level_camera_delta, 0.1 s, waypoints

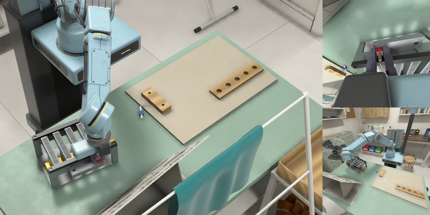R -140 1278 921, 0 100 0, -87 0 -49, 15. Camera 1369, 2 75 66, 100 -3 0

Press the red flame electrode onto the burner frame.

R500497500500501500508
